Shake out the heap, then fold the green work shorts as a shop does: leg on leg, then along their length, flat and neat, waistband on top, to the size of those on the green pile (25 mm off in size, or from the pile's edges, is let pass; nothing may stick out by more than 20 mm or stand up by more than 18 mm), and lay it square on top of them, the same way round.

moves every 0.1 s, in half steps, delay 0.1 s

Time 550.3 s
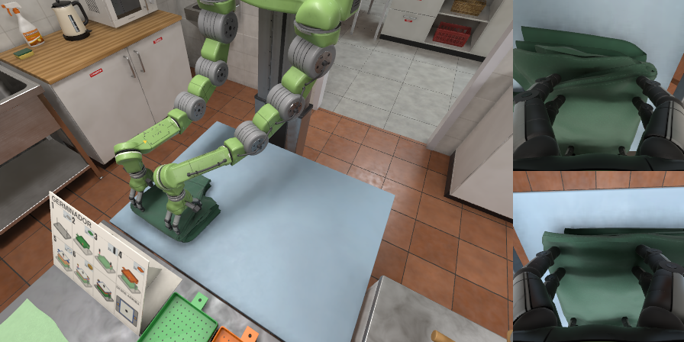C551 R393722400500600499552501586109t519437646i518563646m482562646r482437647e436658465 L433722375499600500448499414109t518563646i518437647m482438646r482564646e498658419

Rm500501500
Rt499501500 L505502504m500499500r500497501
Rt499501501 Lt500499501m500498500r500497501
hold
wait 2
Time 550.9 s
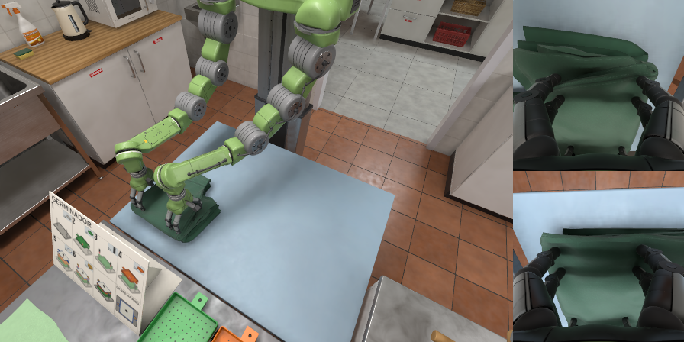C551 R394722400500600500552501586110t518437647i518563646m482563646r482437647e437658465 L434722376499600499448499414110t518563647i518437647m482437646r482563647e498658420

R503486501 L504490502t501499500m500499501
R504472502 L505474504m500500501
R505462504 L504464507
R505456508t500500499 L506456510m500501500r500501500
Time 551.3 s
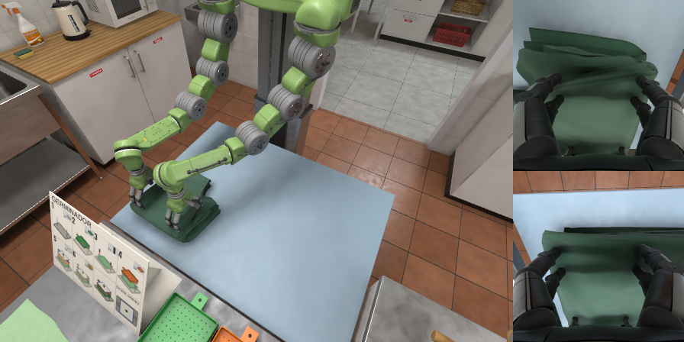C551 R394717401500600499552501586109t518438647i518563646m482563646r482437647e437657466 L434718377500600500448500414109t519562647i518437647m482436647r482561647e499658420

R507454512t500499499 L509456511t500501500
R507458512r500499500 L509460511
R506474506 L504474507
hold
